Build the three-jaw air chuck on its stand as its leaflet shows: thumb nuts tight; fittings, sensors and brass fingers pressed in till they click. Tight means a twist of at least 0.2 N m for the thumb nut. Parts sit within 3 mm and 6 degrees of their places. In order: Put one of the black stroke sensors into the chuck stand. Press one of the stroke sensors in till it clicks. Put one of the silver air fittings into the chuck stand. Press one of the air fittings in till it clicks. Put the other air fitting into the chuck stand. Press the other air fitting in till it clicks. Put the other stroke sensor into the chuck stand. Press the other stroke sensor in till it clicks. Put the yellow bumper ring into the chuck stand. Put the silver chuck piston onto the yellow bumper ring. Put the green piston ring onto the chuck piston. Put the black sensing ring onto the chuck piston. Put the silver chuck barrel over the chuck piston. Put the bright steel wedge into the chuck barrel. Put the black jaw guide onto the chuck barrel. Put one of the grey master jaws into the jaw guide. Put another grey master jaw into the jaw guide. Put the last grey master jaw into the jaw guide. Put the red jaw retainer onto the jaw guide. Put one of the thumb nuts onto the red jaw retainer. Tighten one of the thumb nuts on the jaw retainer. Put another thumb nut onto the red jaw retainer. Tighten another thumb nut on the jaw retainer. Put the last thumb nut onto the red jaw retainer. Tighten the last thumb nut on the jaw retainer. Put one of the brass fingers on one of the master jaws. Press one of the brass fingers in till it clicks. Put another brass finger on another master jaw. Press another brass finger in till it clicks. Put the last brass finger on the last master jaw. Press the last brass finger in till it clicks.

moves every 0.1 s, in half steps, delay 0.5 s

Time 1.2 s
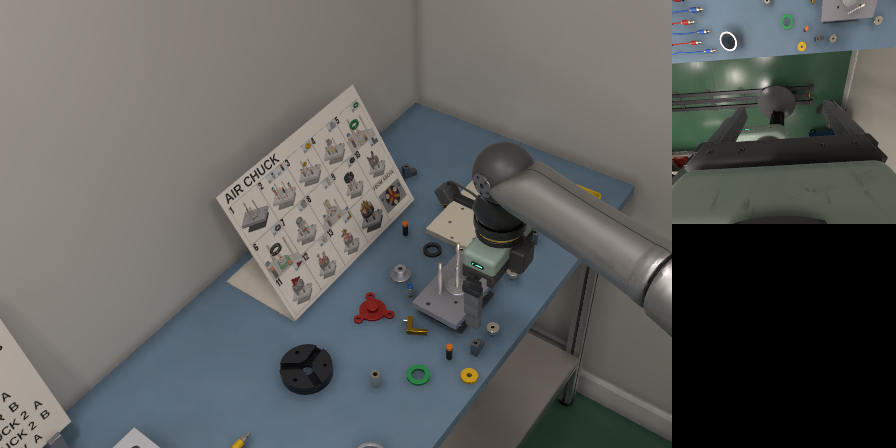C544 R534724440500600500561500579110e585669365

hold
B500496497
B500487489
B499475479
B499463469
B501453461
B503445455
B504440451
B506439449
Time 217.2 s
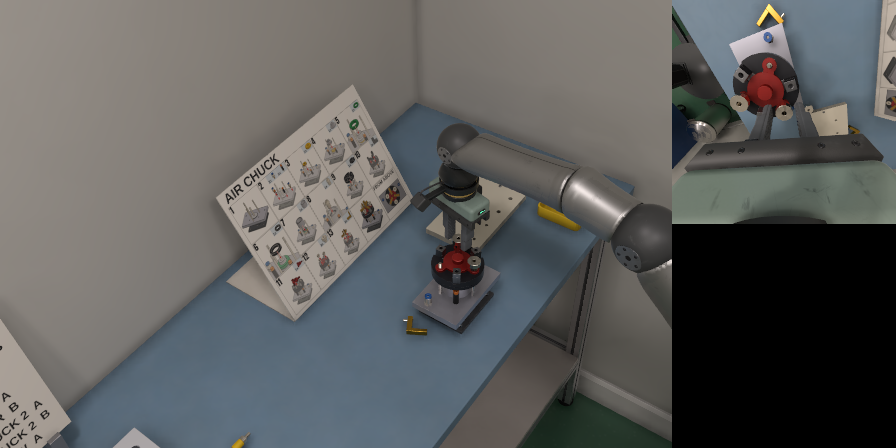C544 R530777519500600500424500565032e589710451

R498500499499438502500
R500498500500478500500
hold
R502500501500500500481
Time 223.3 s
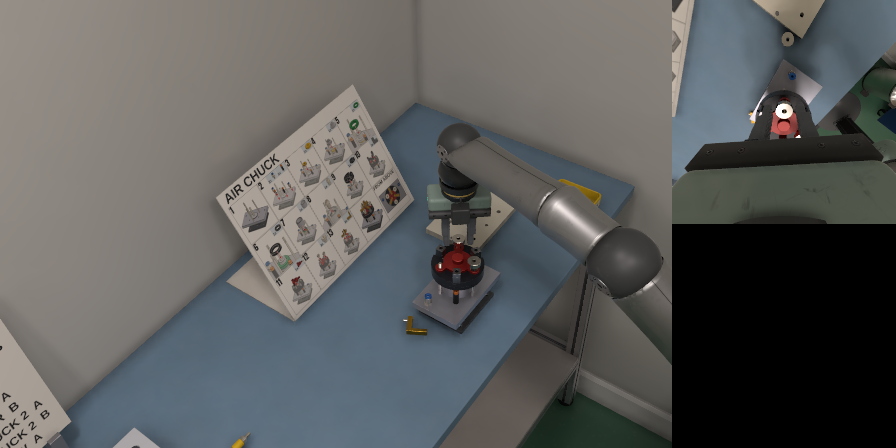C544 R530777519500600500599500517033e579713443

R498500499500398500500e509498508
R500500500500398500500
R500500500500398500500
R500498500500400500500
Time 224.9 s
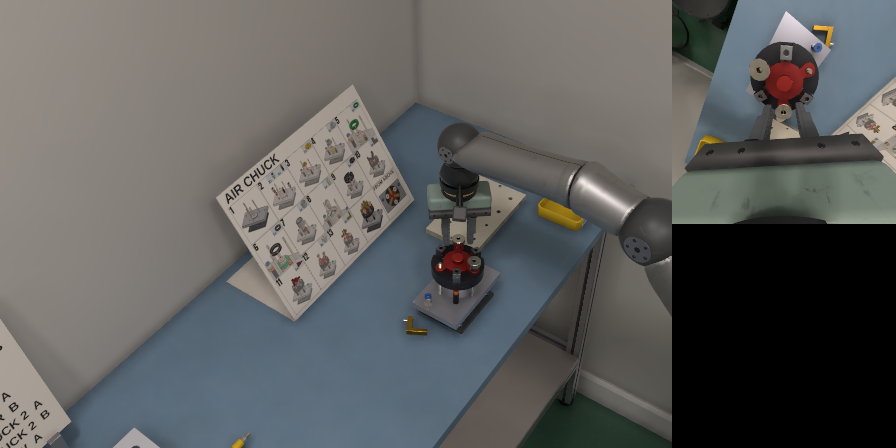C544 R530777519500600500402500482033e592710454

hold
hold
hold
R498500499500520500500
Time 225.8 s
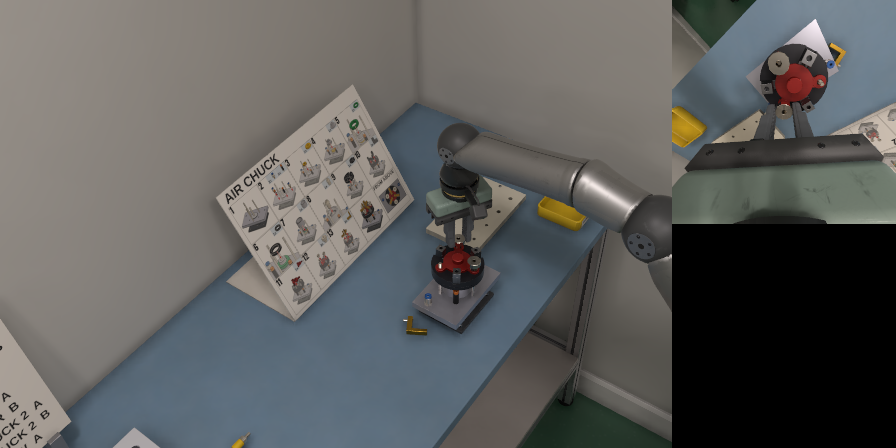C544 R530777519500600500406500467023e593711454

R498500499500602500500e482500484
R498500499500602500500
R498500499500600500500
R498500499500600500500
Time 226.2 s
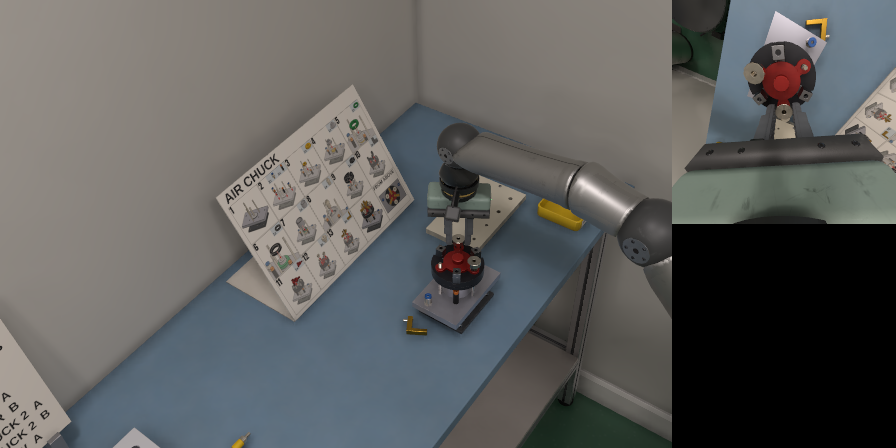C544 R530777519500600500406500534023e590711452

R498500499500602500500
R498500499500602500500
R498500499500602500500
R498500499500602500500e482506484
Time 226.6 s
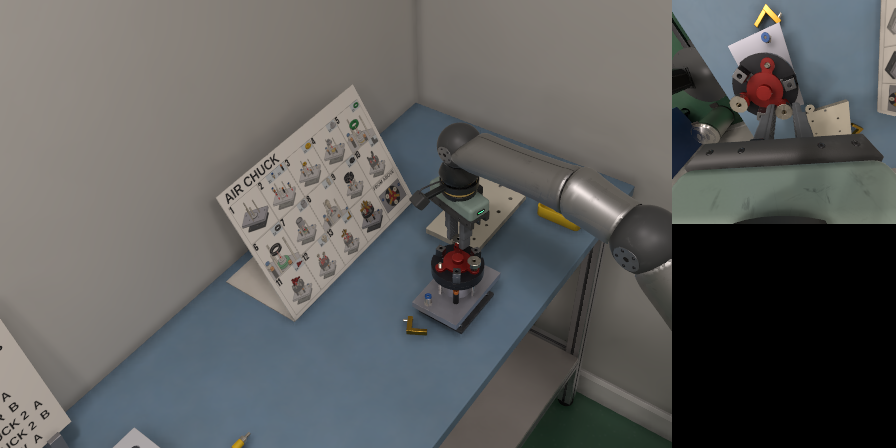C544 R530777519500600500458500591023e586711449

R498500499500602500500
R498500499500602500500
R498500499500602500500
R498500499501602498500
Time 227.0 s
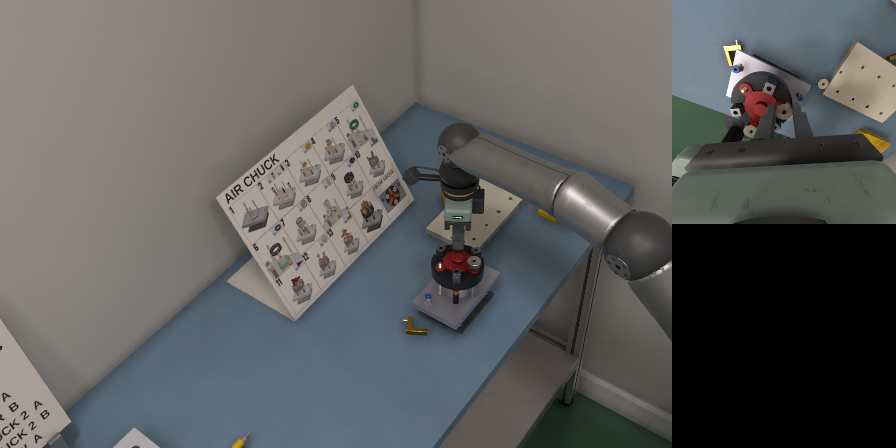C544 R530777519500600500535500594023e584712447

R498498499501600498500
R498498499500600500500
R498498499500602500500e480510487
R498498499500602500500
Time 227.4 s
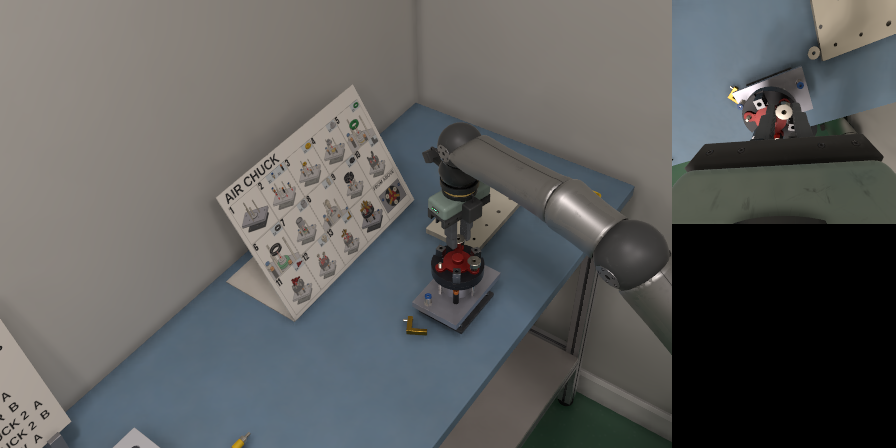C544 R530777519500600500591500541023e580713444

R498498499500602500500
R498498499500602500500
R498498499500602500500
R498498499500602500500
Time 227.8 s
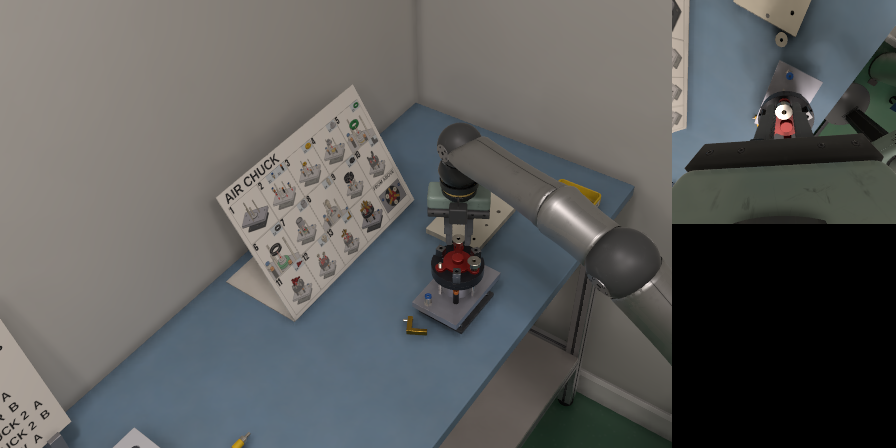C544 R530777519500600500594500465023e576715442

R498498499500602500500e479516489
R498498499500600500500
R498498499500580500500
R498498499500540500500
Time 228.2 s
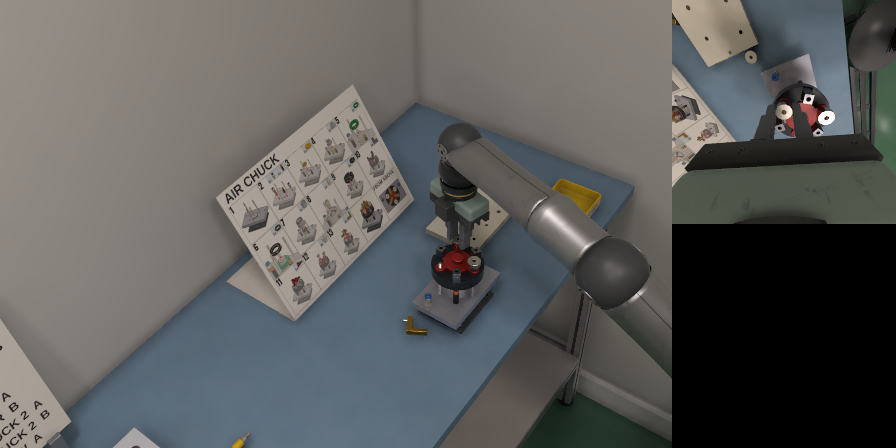C544 R530777519500600500541500409023e573717439

hold
R498498499500502500500
hold
hold
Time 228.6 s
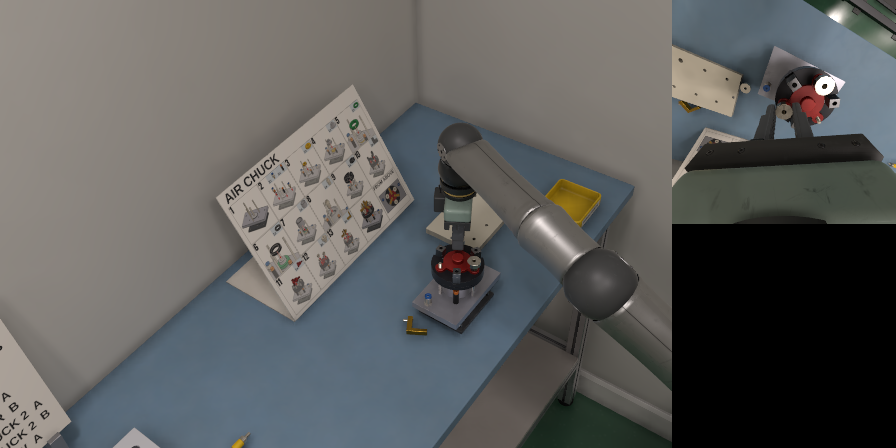C544 R530777519500600500466500406023e569720438

R500500500500500500500
hold
hold
hold
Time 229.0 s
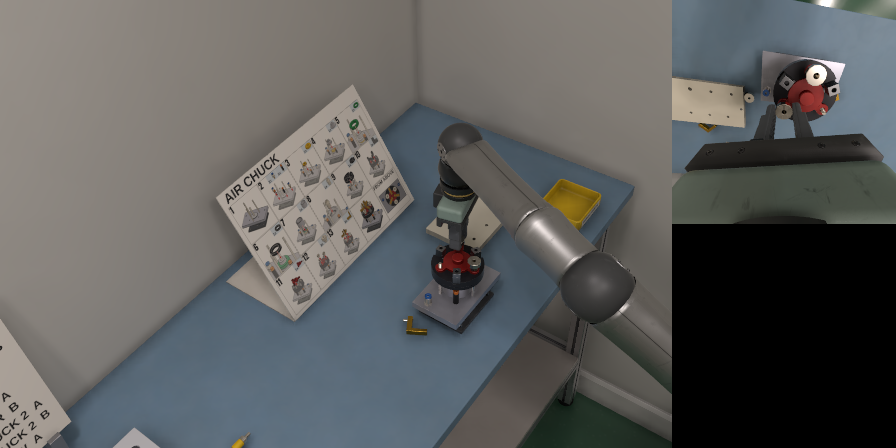C544 R530777519500600500456500410023e569720437

R500500500500500500500
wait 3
R500500500500498500510
R500500500500498500509
hold
R502500501500500500500
R502500501500492500500
R500500500500454500500
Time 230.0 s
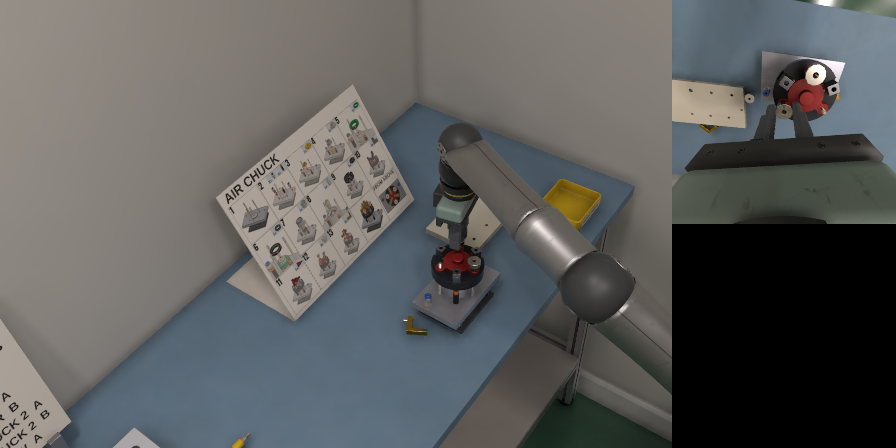C544 R530777519500600500455500411033e569720437

R500498500500416500500
R500498500500400500500
R500500500500398500500
R500500500500398500500
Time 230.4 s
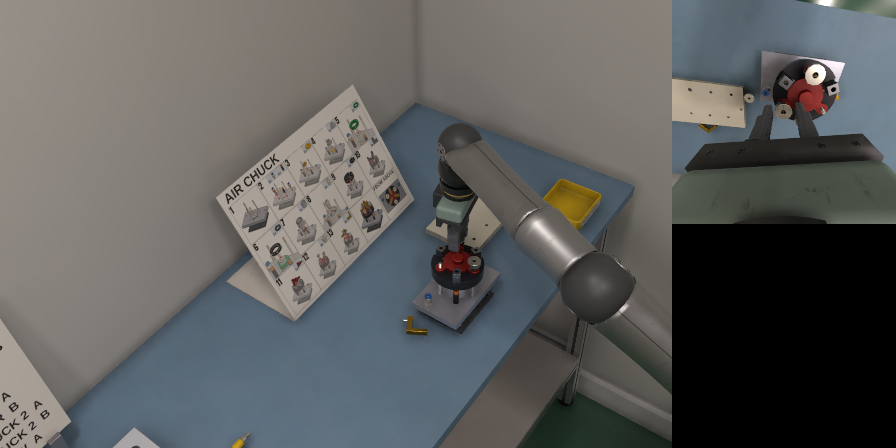C544 R530777519500600500458500409032e569720437

R500500500500398500500e513492506
R500500500500398500500
R498500499500398500500
R500500500500400500500
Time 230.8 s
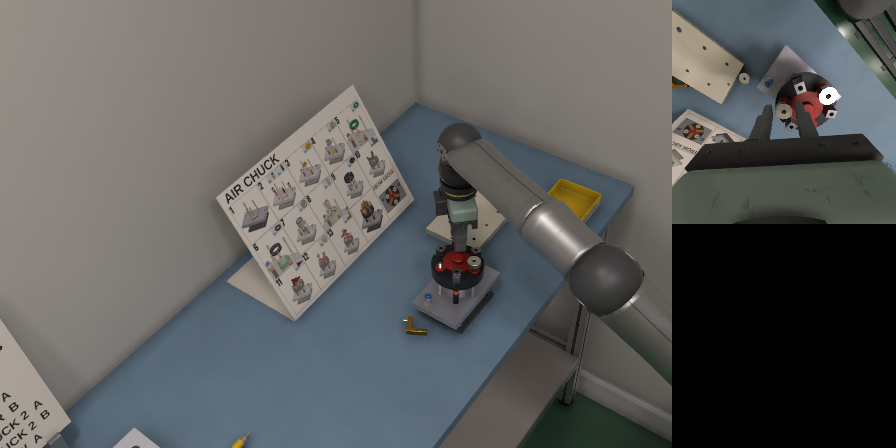C544 R530777519500600500527500404032e573717439

R500500500500400500500
R500498500500398500500
R500500500498398499500
R500500500498398499500e511496509
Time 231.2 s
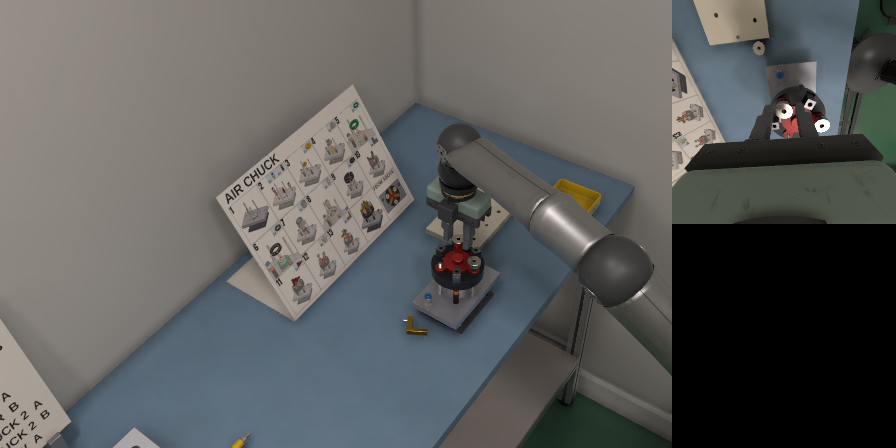C544 R530777519500600500588500452032e576715441

R500500500500398500500
R501500498499400502500
R502500501500398500500
R500500500500398500500
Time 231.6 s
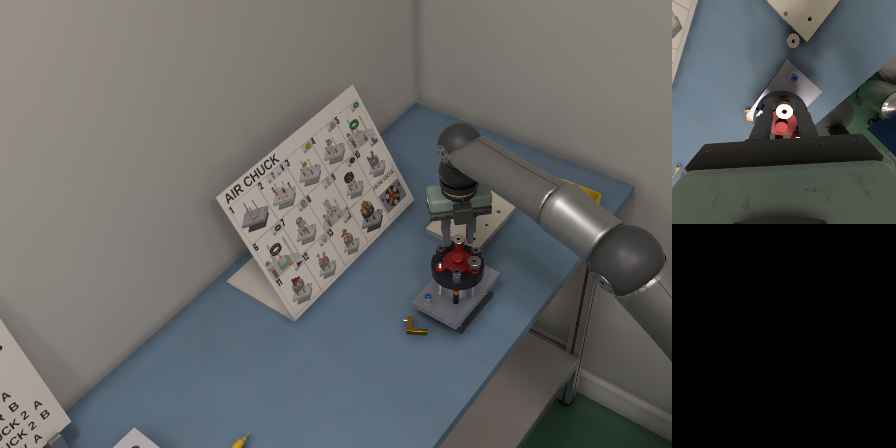C544 R530777519500600500596500528032e580713444

R498500499500400500500
R502500501500398500500
R500500500500398500500
R500500500500398500500e509500508
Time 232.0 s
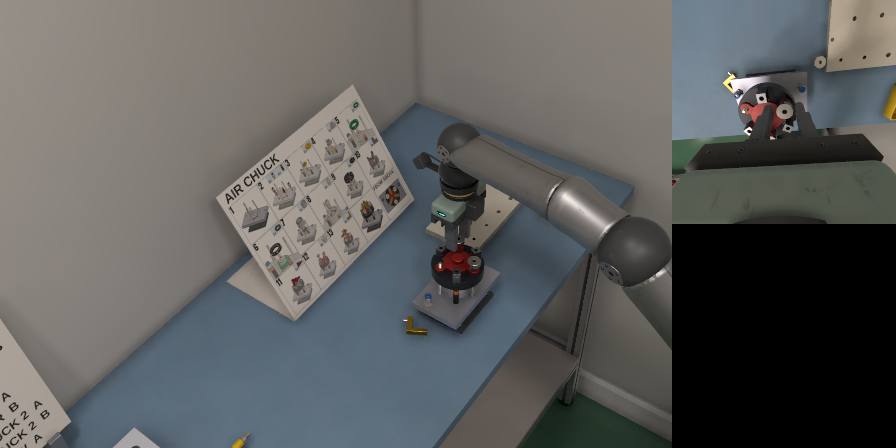C544 R530777519500600500548500588032e583711446

R500500500500400500500
R498500499500398500500
R500500500499398502500
R500500500500398500500
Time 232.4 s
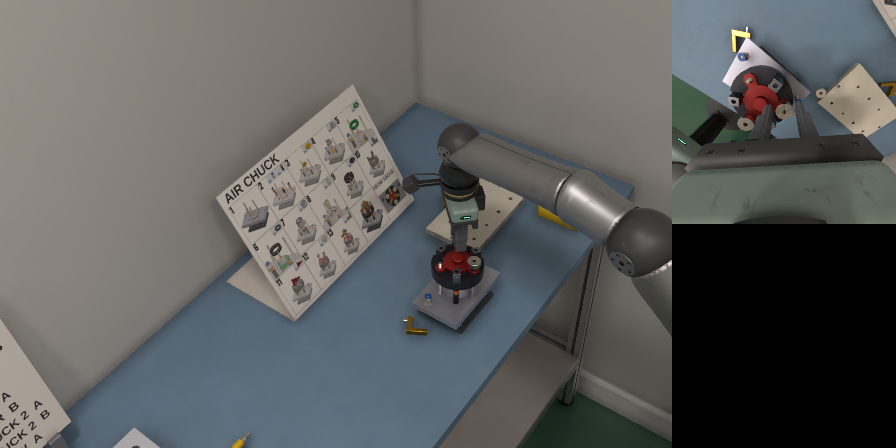C544 R530777519500600500471500596032e587710449

R500500500500400500500
R500500500500400500500
R502500501500406500500
R500500500500442500500
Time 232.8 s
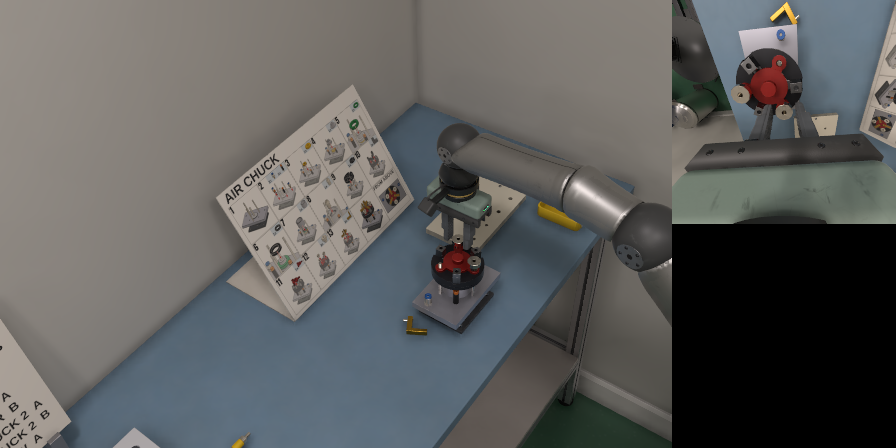C544 R530777519500600500412500547032e590710452

R500500500500480500500
R500500500
R500500500500502500481
hold
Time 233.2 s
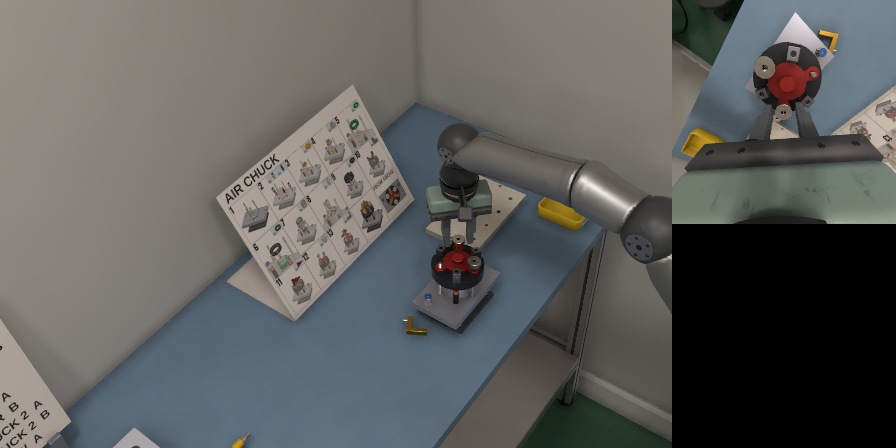C544 R530777519500600500404500473032e593710454

hold
hold
R498500499499506502500
R498500499500542500500
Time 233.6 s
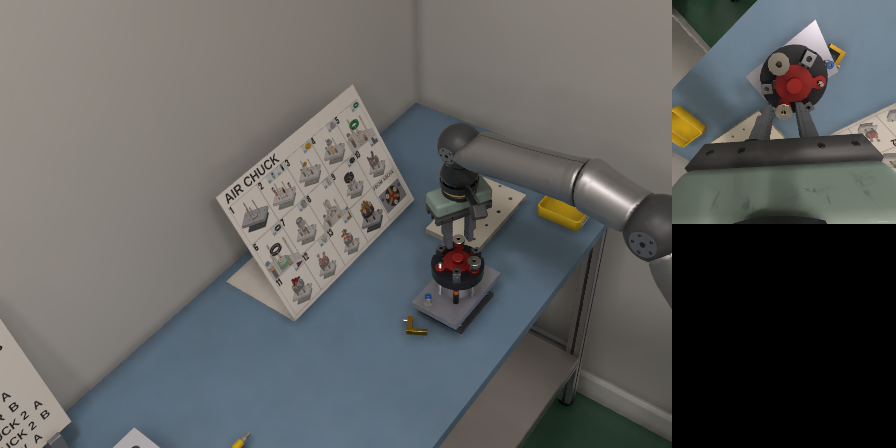C544 R530777519500600500406500465032e593710455

R498500499500582500500e483498485
R498500499500598500500
R500500500500600500500
R500500500500600500500
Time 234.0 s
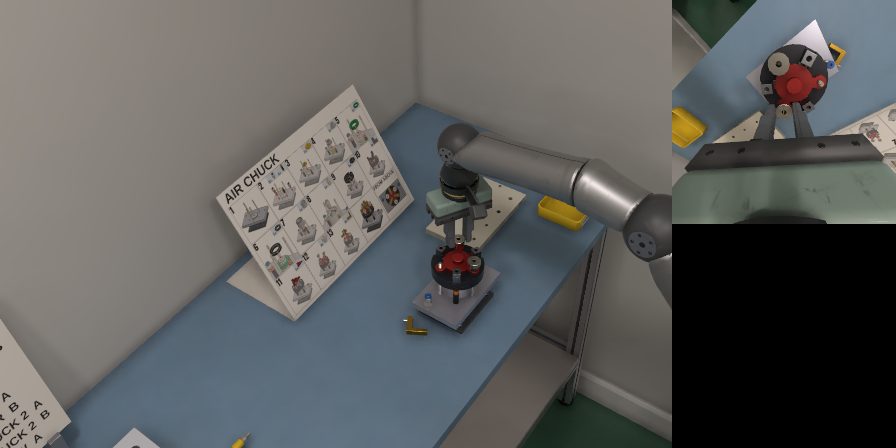C544 R530777519500600500406500467024e593710455

R500500500500600500500
R500500500500600500500
R500500500500600500500
R500500500500600500500
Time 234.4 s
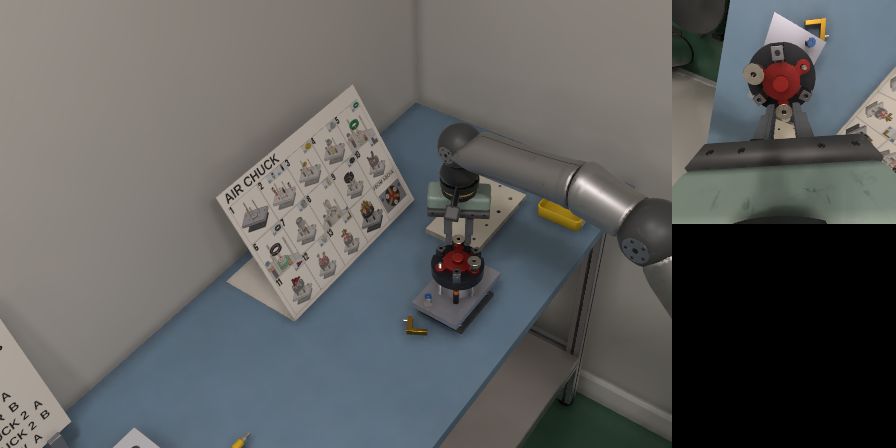C544 R530777519500600500406500535024e590710452

R500500500500600500500e482504484
R500500500500600500500
R501500498501600498500
R501500498501600498500
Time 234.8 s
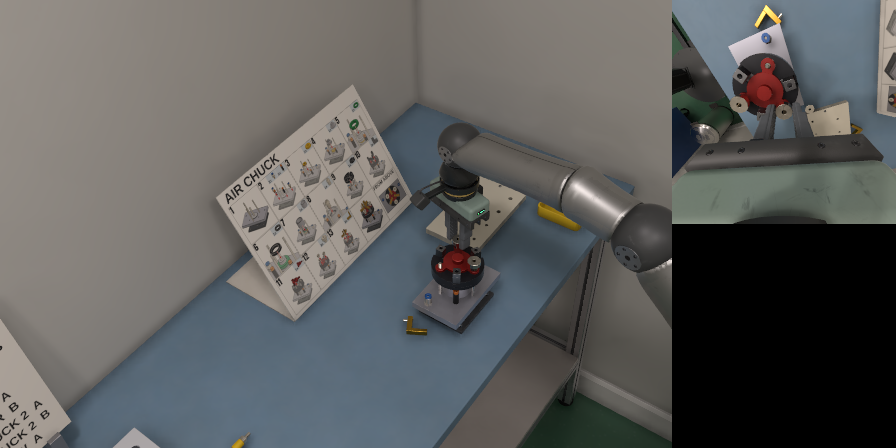C544 R530777519500600500458500591024e587710450

R501500498500600500500
R501500498500600500500
R499500497498602499500
R499500497498602499500
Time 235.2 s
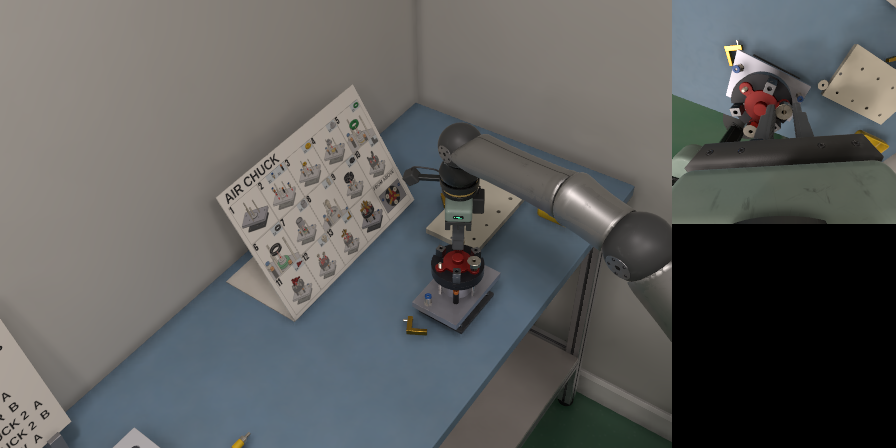C544 R530777519500600500533500594024e584711447

R499500497500602500500e480508487
R498500499500602500500
R500500500500598500500
R499500502500588500500
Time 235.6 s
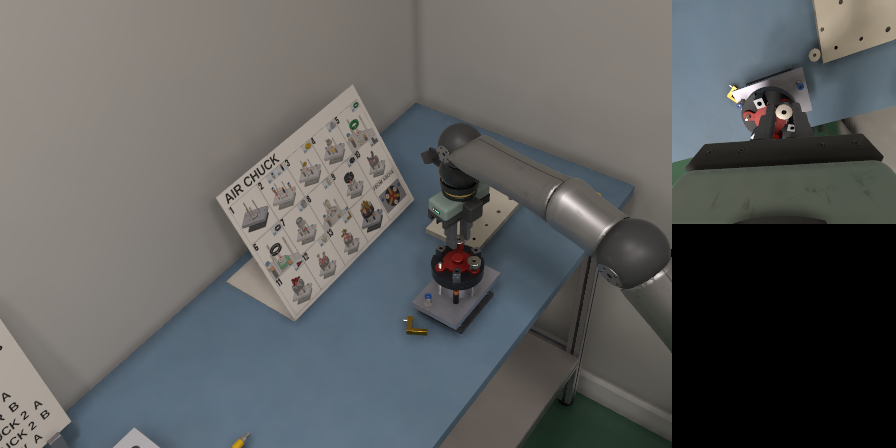C544 R530777519500600500590500545024e581712444

R500500500500580500500
R500500500500576500500
R500500500501574498500
R500500500501572498500e483510489
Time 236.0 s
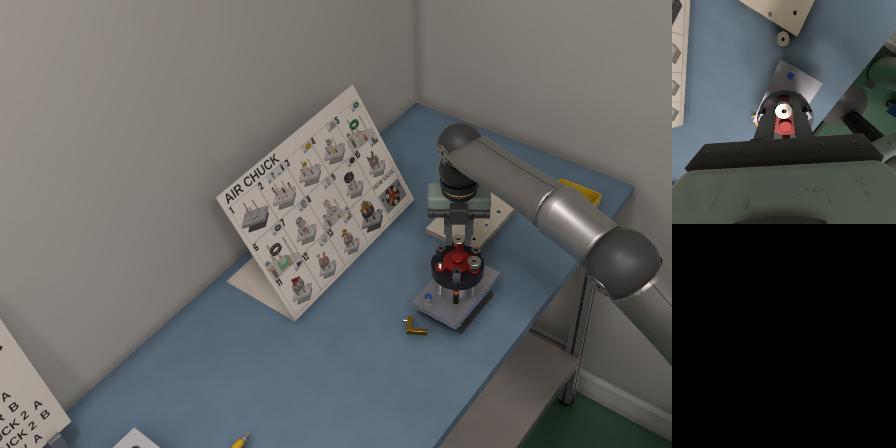C544 R530777519500600500595500470024e577714442

R502500501500572500500
R502500501500574500500
R503500499500574500500
R498500499500572500500
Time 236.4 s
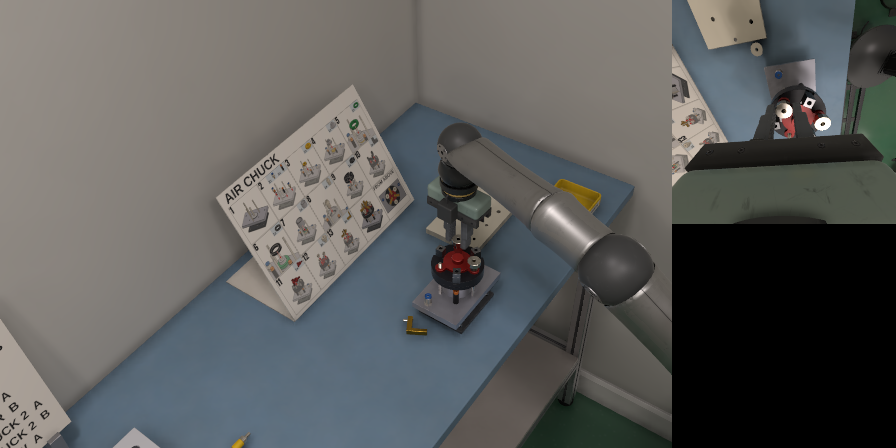C544 R530777519500600500563500422024e575716440

R500500500500570500500
R500500500500544500500
R501500498
hold
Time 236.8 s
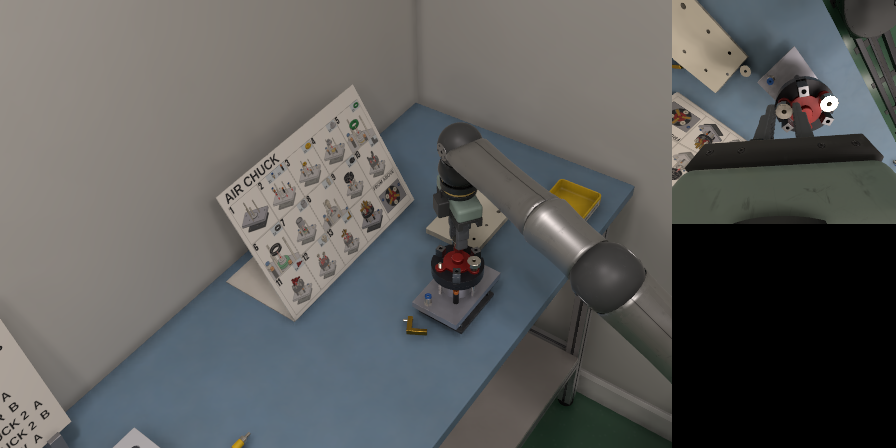C544 R530777519500600500513500401024e572717439

hold
R501500498500528500500
R500500500500550500500e487512494
R498500499500536500500
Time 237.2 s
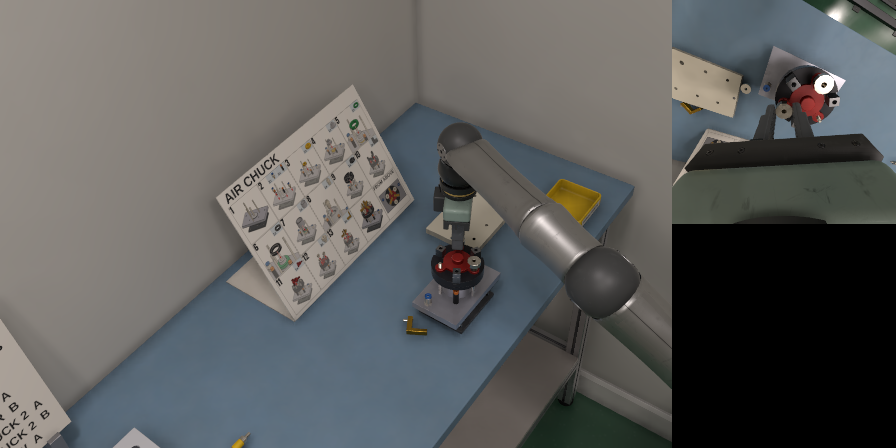C544 R530777519500600500480500402024e570718438

hold
hold
R501500498498500499510
R501500498498500499509
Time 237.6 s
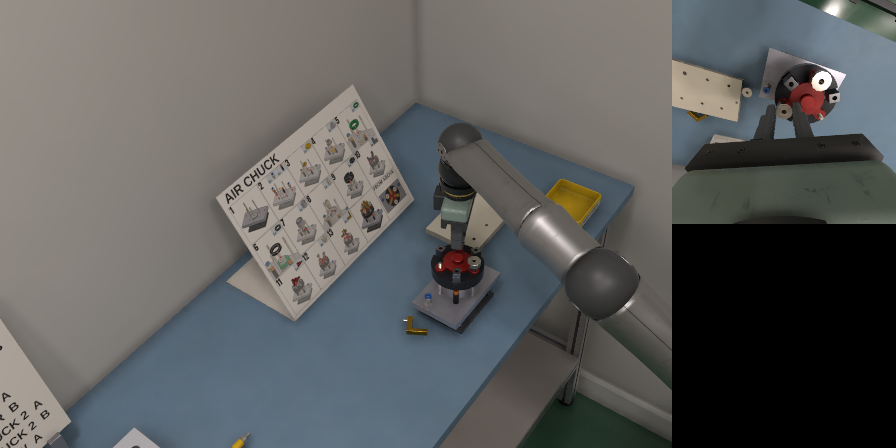C544 R530777519500600500462500408024e569719438

R500496500
R501480503500498500500
R501462506500494500500
R503454514499476502500
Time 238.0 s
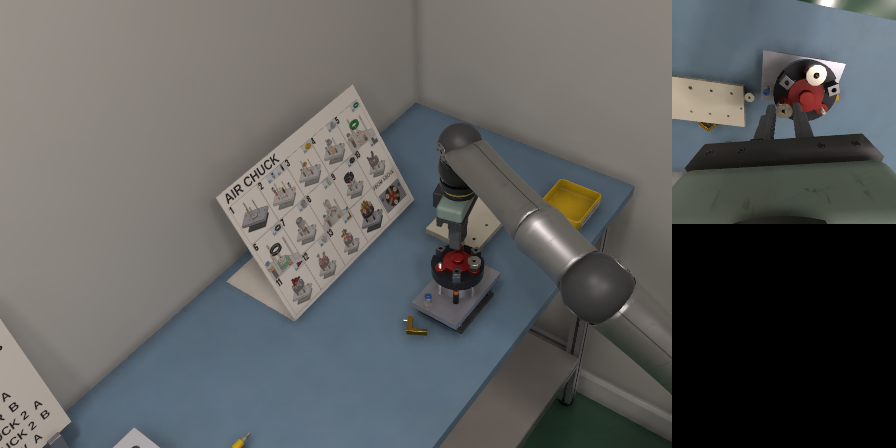C544 R530777519500600500457500410034e569720437

R503456521498458503508
R505474526498448503500
R505496529498442503500
R506514532498440503500
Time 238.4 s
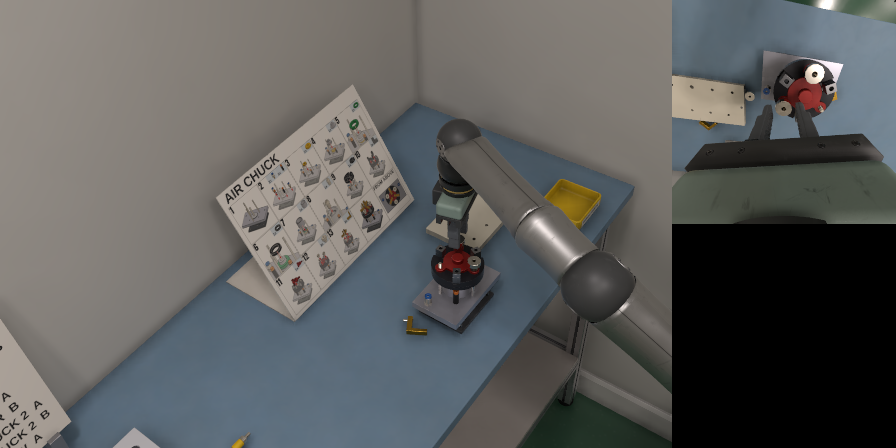C544 R530773520500600500459500409033e570720439

R506522532498442503500
R504528531498442503500
R504532531498442503500
R504538531499442506500
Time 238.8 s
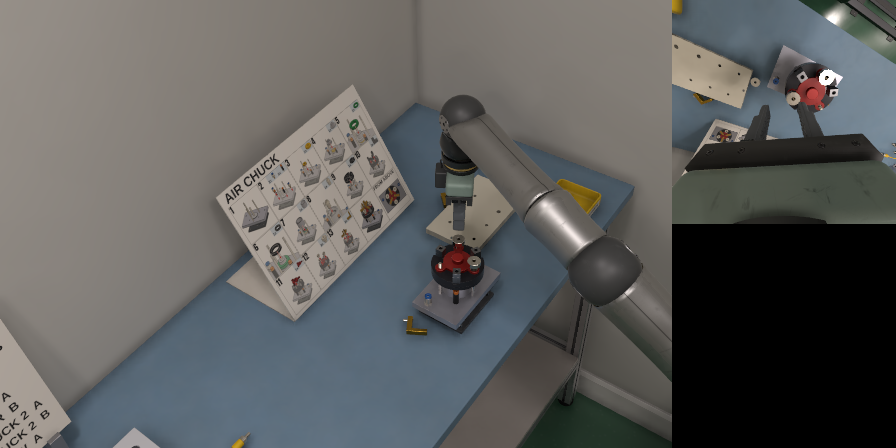C544 R531767525499600498496498400041e574721447

R504548531499442506500
R507562530500442504500
R505576529500444504500
R503582521500458504500e492528514
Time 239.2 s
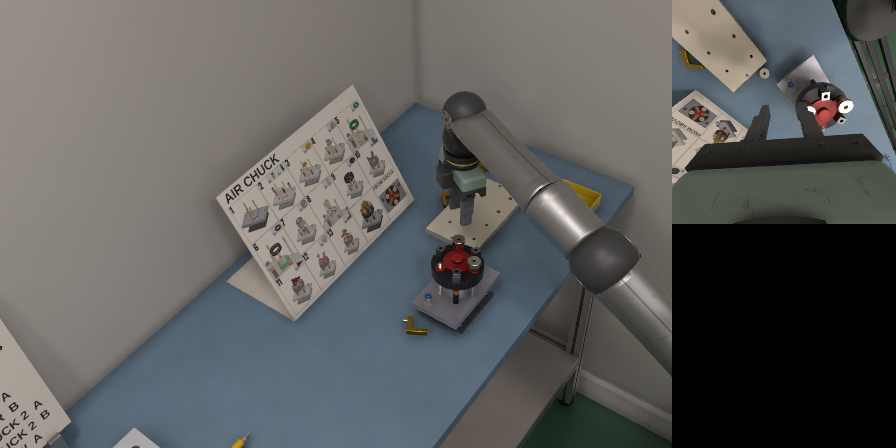C544 R533773532498600495540497409041e576726456

R503580514500474504500e488522504
R500562504501486503500
R501540503
R500518500
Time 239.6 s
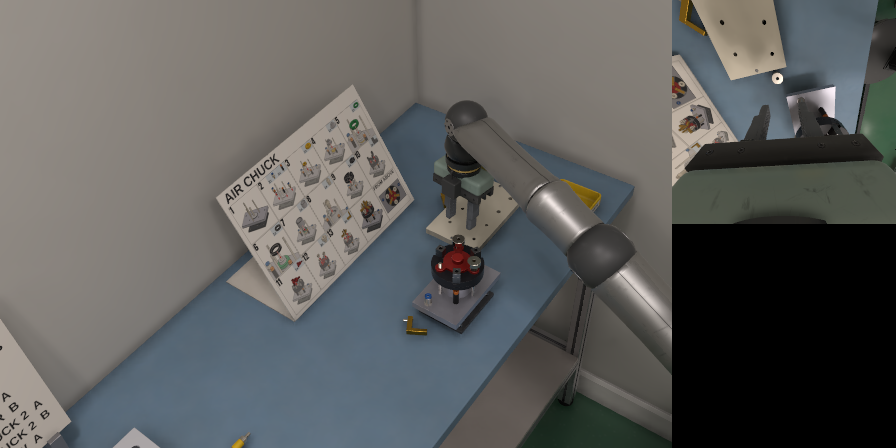C544 R534786539496600493576498435041e577732463

R500504500500500500500
hold
hold
R500514500
